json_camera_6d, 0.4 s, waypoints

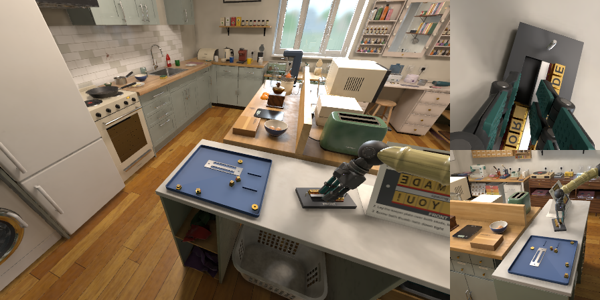R 429 185 726, -36 76 55, 1 -58 81, 24. Base. Camera 1507, 0 -81 -59
{"arm": {"position": [0.429, 0.185, 0.726], "rotation": [-0.933, -0.297, -0.202, 0.010, -0.583, 0.812], "gripper": 0.024}, "base": [0.000, 0.000, 0.000]}

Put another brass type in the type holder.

{"arm": {"position": [0.428, 0.165, 0.712], "rotation": [-0.933, -0.288, -0.216, -0.008, -0.583, 0.812], "gripper": 0.024}, "base": [0.000, 0.000, 0.000]}
